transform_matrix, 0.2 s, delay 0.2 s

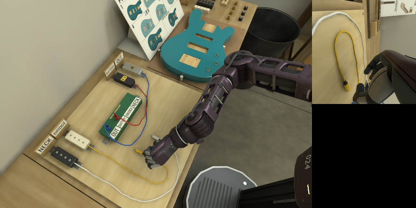R 494 43 50, 70 -1 -71, 2 100 0, 12, tips 15 22 91, 14 57 91, 5 37 62, -8 34 55, -18 33 49. Base. Camera 414 196 656, 18 -48 -86, -93 -38 1
matrix: -0.712 0.019 0.702 0.494 0.013 1.000 -0.014 0.043 -0.702 -0.001 -0.712 0.050; gripper: 0.012; thumb: 0.015 0.022 0.091; index: 0.014 0.057 0.091; middle: 0.005 0.037 0.062; ring: -0.008 0.034 0.055; little: -0.018 0.033 0.049
base: 0.000 0.000 0.000

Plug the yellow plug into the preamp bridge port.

matrix: -0.704 0.019 0.710 0.522 0.015 1.000 -0.011 0.042 -0.710 0.003 -0.704 0.009; gripper: 0.013; thumb: 0.014 0.022 0.091
